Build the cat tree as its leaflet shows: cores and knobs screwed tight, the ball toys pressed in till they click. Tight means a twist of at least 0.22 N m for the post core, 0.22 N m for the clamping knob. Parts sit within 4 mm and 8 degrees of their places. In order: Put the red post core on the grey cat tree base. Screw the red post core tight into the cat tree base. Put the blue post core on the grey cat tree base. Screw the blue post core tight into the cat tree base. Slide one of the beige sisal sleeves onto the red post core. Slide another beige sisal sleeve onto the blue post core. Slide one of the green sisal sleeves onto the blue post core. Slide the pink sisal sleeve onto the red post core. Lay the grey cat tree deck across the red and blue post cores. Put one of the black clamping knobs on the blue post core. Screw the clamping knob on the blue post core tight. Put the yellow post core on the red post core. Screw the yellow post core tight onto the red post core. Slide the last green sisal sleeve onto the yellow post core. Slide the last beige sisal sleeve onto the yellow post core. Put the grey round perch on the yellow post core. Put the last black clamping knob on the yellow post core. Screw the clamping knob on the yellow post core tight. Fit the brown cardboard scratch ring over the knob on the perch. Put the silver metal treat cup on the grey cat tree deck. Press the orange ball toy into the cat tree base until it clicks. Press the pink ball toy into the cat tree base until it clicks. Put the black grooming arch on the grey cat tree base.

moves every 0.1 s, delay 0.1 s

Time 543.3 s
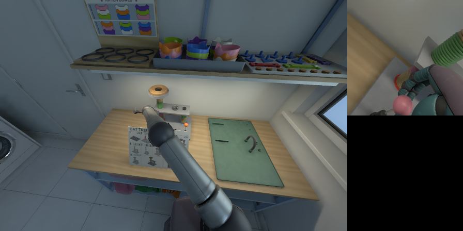C544 R456678420501600503508497600026t515527624i524568625m506568625r490543556l478542551e488591316

hold
hold
hold
R501500499
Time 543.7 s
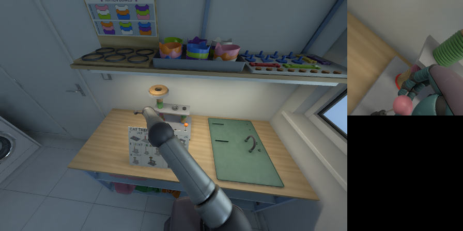C544 R456679420501600503508497600026t515527624i524568625m506568625r490543556l478542551e488592316

hold
hold
R501501499
R501503499
R501505499
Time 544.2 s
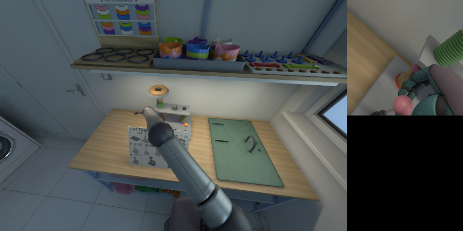C544 R456680420501600503508497600026t515527624i524568625m506568625r490543556l478542551e488592316

R501505499
R501505499
R501505499
hold
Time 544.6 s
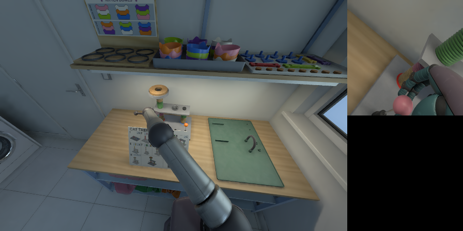C544 R456681421501600503508497600026t515527623i524568625m506568625r490543556l478542551e487593316

R501504498
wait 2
R501504498
R501506498
R501508498
R501508498
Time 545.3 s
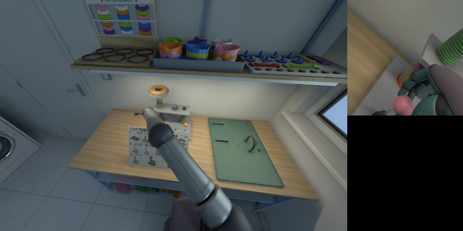C544 R456681421501600503508497600026t514527623i524568625m506568625r490543556l478542551e487594317

R501509498
hold
R502510498
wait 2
R501503499
R501505498
R501504498
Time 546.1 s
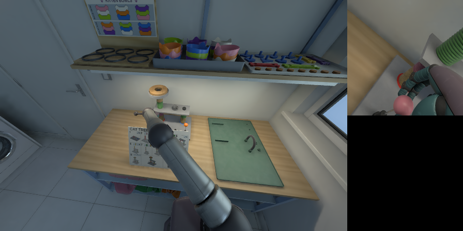C544 R456681421501600503508497600026t514527623i523567625m506568625r490543556l478542551e487594317

R502503498t502530489i499485496
R502501498
R501500498
R501500498
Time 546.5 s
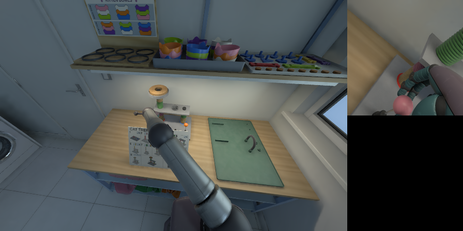C544 R456681421501600503508497600026t514527623i525567625m506568625r490543556l478542551e487594316

hold
hold
R501499499
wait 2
R501498498
R501497498
Rt503529489
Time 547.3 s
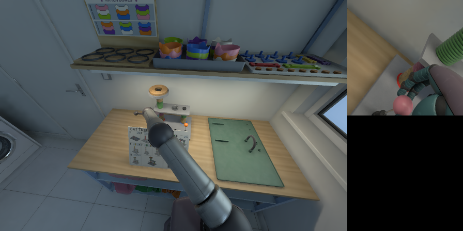C544 R456681420501600503508497600026t514527623i525567625m506568625r490543556l478542551e487593316

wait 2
R501498499t501515496i498492498m500492498
Rt499500500i500499500m500499500
Rt500498500i500502500m500502500
Rt500496500i500504500m500504500
Rt500492500i500508500m500508500r500499502l500499501
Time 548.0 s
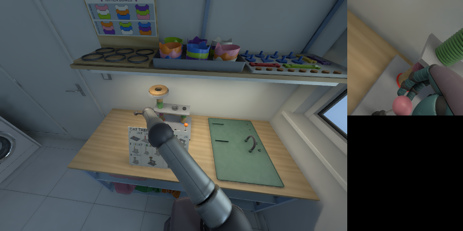C544 R456681420501600503508497600031t514524624i525569625m506570625r490543556l478542551e487593316

Rt501492500i499507500m500507500r500497503l501497503
Rt501495500i499504500m500503500r500498506l501498505
Rr500499504
hold
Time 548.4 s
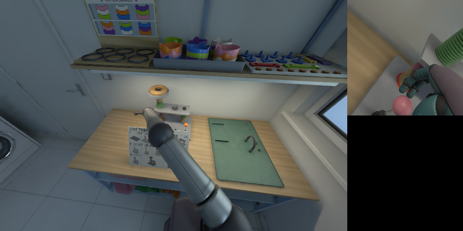C544 R456681420501600503508497600045t515517624i524577625m506576625r490540561l479539556e487593316

Rr500500502l500500502
Rr500500502
Rr500500502l500500502
R501497498r500500502l500500502
R501488498r500500502
R502476498t500504501i500496500m500496500r500500502
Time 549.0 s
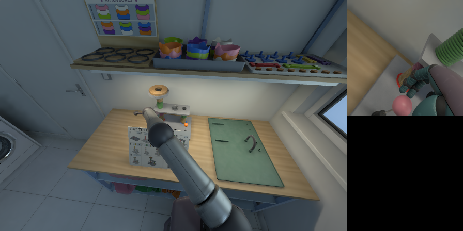C544 R456680420501600503508497600045t515517624i524577625m506576625r490540565l478539559e488592316

R509460497500502500500t500507500m500496499r500500501
R521451495500504500500t500504500m500497500
R542458491500509500500t501510498i499495499m500495498r500500499
R561473487500513500500t500501500i500499500m501500500r500500501
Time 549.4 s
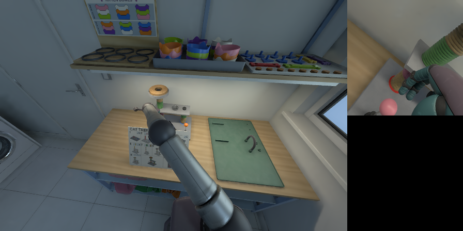C544 R461668419501600503511497599033t515523624i524572625m506571625r490540566l478539559e490583313

R575489484500517500500t500498500r500500501
R582497483500519501500t499495501m500502501
R584501483500519501500
R585502482499519500500
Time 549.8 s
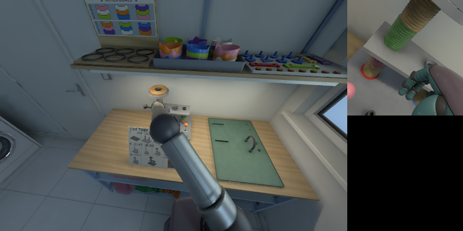C544 R485665415501600503530497595036t515522624i524572625m506572625r490540566l478539559e494573309

R585502482499519500500
R585502482499519500500
R585502483500520500500
R585502483500520500500
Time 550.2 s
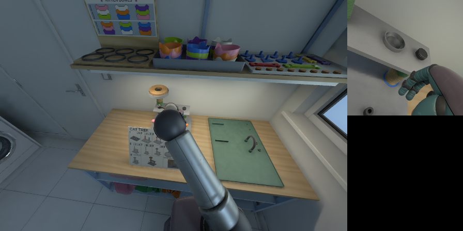C544 R511666409501600502548498587036t515521624i524572625m506572625r490540566l478539559e498568308

R585502482500520500500
R585502482500519500500
R584502482500519500500
R585502483500519500500
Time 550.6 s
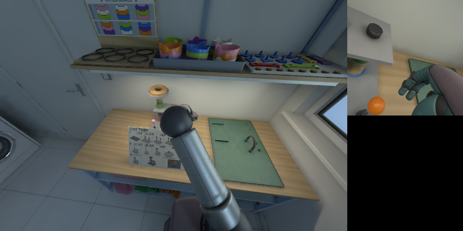C544 R537667404501600502566498575036t515521624i524572625m506572625r490540566l478539559e503566310

R584502482500519500500
R585502482500519500500
R585502482500519500500
R585502482499519500500
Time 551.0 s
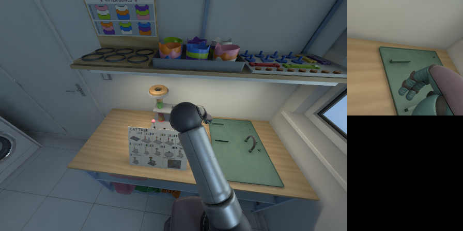C544 R563668399501600501580498560036t515521624i524572625m506572625r490540566l478539559e511566314

R585502482499520500500
R584502482500519501500
R584502483500519500500
R584502482500519500500
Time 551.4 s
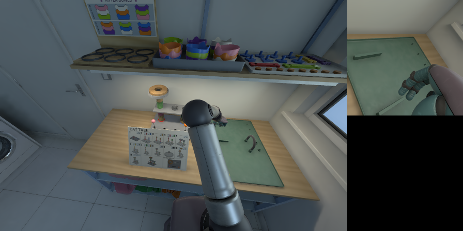C544 R589669394500600501590499543036t515521624i524572625m506572625r490540566l478539559e522568320

R584503482500519500500
R584502482500519500500
R585503482500519500500
R585502483500519500500
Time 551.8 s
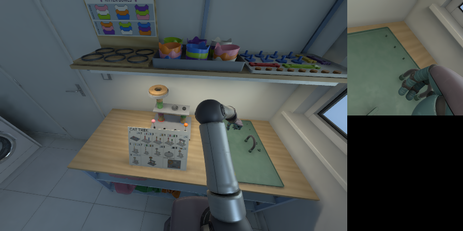C544 R611670389500600500597500526036t515521624i524572625m506572625r490540566l478539559e531571324

R585503482500519500500
R583502482500519500500
R580503483500519500500
R573505484500517500500
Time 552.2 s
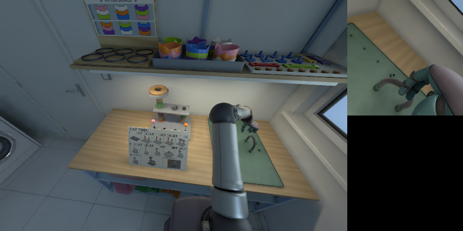C544 R637671384500600500600500505036t515521624i524572625m506572625r490540566l478539559e547579329

R554512488500513500500
R534517492
R516515496
R506509498
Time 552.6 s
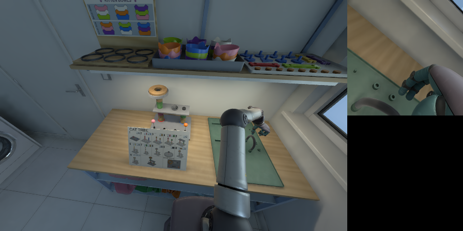C544 R654675381499600499600501491036t515521624i524572625m506572625r490540566l478539559e561589331

hold
hold
hold
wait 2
R498499499
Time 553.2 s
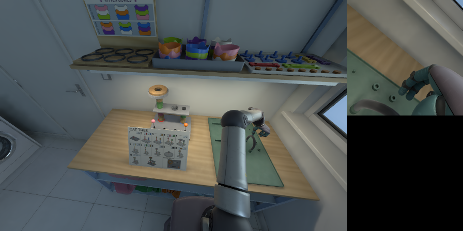C544 R655676381500600500600500491036t515521624i524572625m506572625r490540566l478539559e562590331

hold
R498499500
hold
R499500499
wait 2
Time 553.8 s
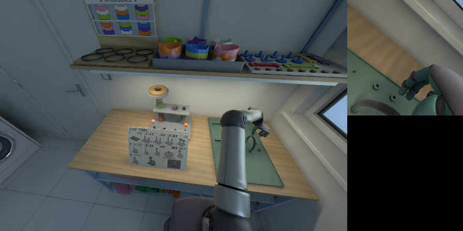C544 R655676381500600500600500491036t515521624i524572625m506572625r490540566l478539559e561590331

hold
R500507498501501500500
R500516497
R500525496
R500528496
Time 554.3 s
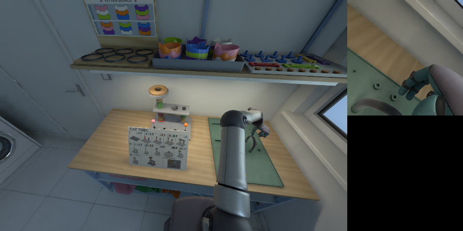C544 R655678381500600500600500491036t515521624i524572625m506572625r490540566l478539559e562591332

R500525497
R499520498500501500500
R499512499
hold
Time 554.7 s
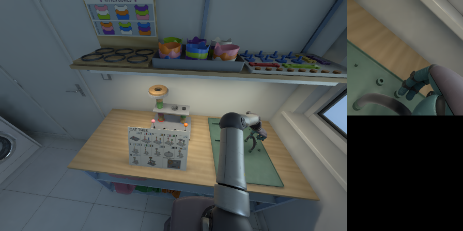C544 R655687380500600500599500490036t515521624i524572625m506572625r490540566l478539559e562596333

hold
Rt500505500i500495500m500495500
hold
Rt500505500i500495500m500495500
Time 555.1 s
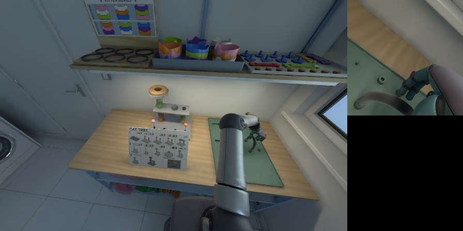C544 R655688380500600500599500490031t515523624i524569625m506570625r490540566l478539559e562597333

Rt500504500i500495500m500495500
Rt500504500i500495500m500495500
Rt500504500i500495500m500495500
Rt500504500i500495500m500495500
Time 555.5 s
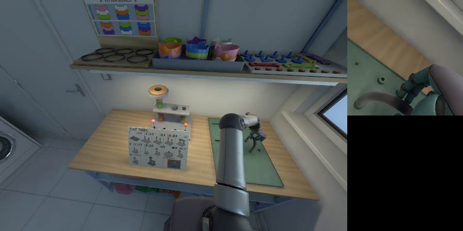C544 R655688380500600500599500490020t515529624i524563625m506563625r490540566l478539559e562597333

Rt500504500i500495500m500495500
Rt500499500i500499500m500495500
Rt500506498i499497499m500498499r500500499
Rt501514496i499495498m500496497r500500497l501501498
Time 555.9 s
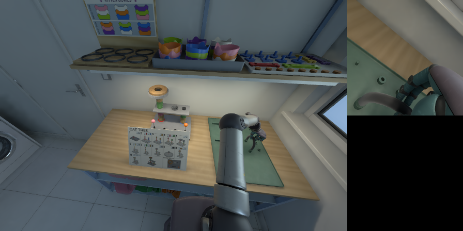C544 R655688380500600500599500490016t515529625i524560626m506559626r490540566l478539559e562597333

Rt502520494i498492497m500495496
Rt502518495m500494497r500500497l501501497
R500499499i498491497m499492497r500500497
Ri499491497r500500497l500500498
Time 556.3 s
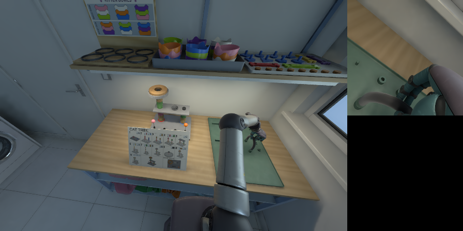C544 R655688380500600500599500490013t515532624i523560625m506560625r490540563l479540556e562597333

Rr500500497l500500498
hold
Rr500500497l500501498
hold
R500498499
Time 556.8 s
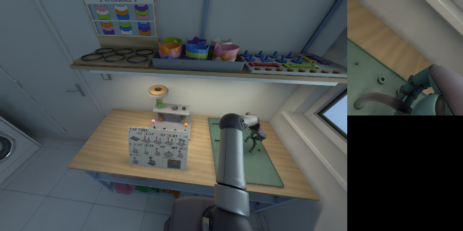C544 R655688380500600500599500490013t515532624i524560625m506560625r490540558l479541553e562597333

R500493499r500501498l500501498
R500487499
R499479499
R499474499t501516495r499501499
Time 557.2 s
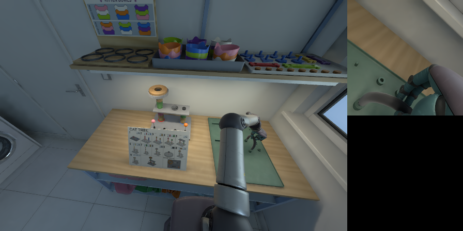C544 R655685380500600500599500490013t515532624i524560625m506560625r491541557l478542551e562595333

R499471499
R499473498
R500480499r500502500
R500488499
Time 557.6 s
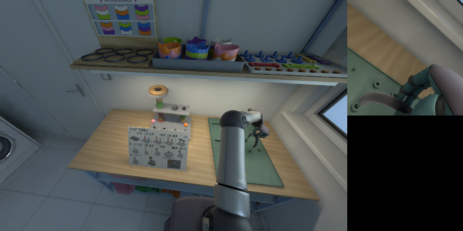C544 R655677380500600500599500490013t515532624i524560625m506560625r490542556l478542551e561590331

hold
hold
hold
R489498496500497500500
R477496494500494500500
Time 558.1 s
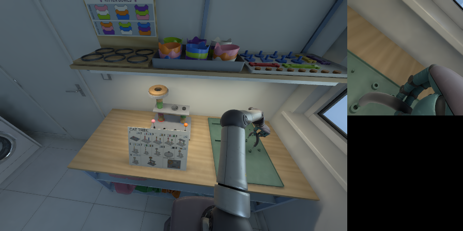C544 R655676380500600500599500490013t515532624i524560625m506560625r490543556l478542551e561589331

R458493490501490500500
R443490487501486500500
R431489484500483500500
R424488482500481500500
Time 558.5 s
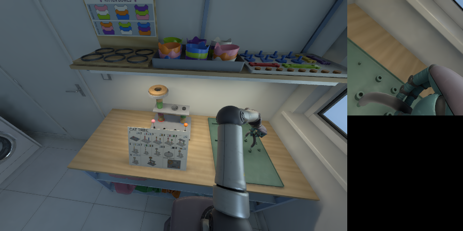C544 R642674377500600501600500501013t515532624i524560625m506560625r490543556l478542551e549578328

R421488482500480500500
R419487481500480500500
R419487481500480500500
R419488482499480500500
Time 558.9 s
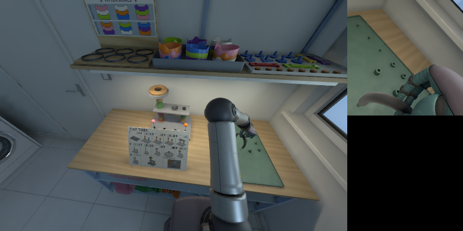C544 R618670372500600501598500522013t515532624i524560625m506560625r490543556l478542551e533564319

R419488485499479501500
R419488489499479501500
R419487494500479501500
R418487499500479501500
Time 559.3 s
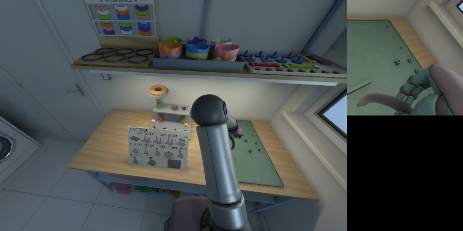C544 R593667368500600500590500543013t515532624i524560625m506560625r490543556l478542551e520555307

R419487505500478501500
R419487511500478501500
R421487518500478500500
R423487524500479500500
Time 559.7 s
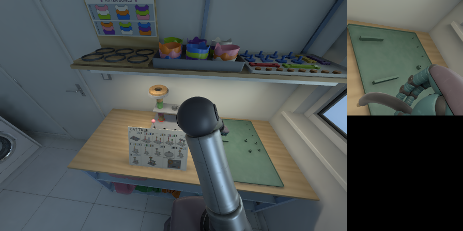C544 R571663370499600500580500560013t515532624i524560625m506560625r490543556l478542551e513551298

R425487530500480500500
R427487535500480501500
R429487539500480501500
R431488543500480501500
